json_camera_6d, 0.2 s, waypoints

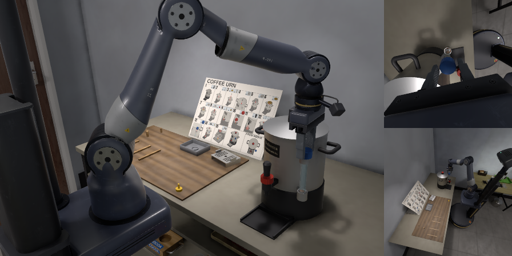R 300 59 919, 6 93 37, -66 31 -69, 46. Base. Camera 1460, -6 -92 -38
{"arm": {"position": [0.300, 0.059, 0.919], "rotation": [0.752, 0.204, -0.627, -0.656, 0.314, -0.686], "gripper": 0.046}, "base": [0.000, 0.000, 0.000]}

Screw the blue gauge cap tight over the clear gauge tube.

{"arm": {"position": [0.300, 0.060, 0.920], "rotation": [0.972, 0.030, -0.232, -0.226, 0.374, -0.900], "gripper": 0.046}, "base": [0.000, 0.000, 0.000]}
